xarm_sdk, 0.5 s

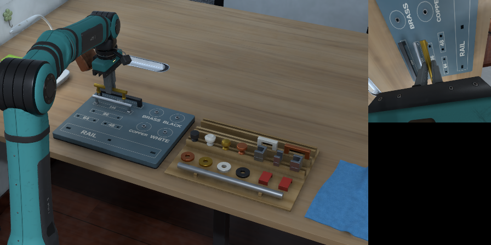R 737 55 878, 0 -1 -100, -99 17 0, 11. Camera -801 -661 1935, 78 24 -58, 28 -96 -2
arm.set_servo_cartesian([737.3, 55.2, 878.4, 179.9, -0.4, -99.5])
arm.set_gripper_position(84)

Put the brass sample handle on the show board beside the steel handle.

arm.set_servo_cartesian([735.4, 82.0, 827.0, 179.8, 0.1, -99.5])
arm.set_gripper_position(0)
